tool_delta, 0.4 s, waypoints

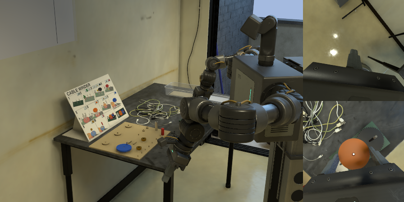R 299 811 2211, -19 91 38, 90 1 43, 89. L 53 722 1178, -42 91 -5, -12 0 99, 0. Base. Camera 925, 0 34 94, 100 0 0

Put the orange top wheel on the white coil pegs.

R497499505500500500490 L500500500 B500500500
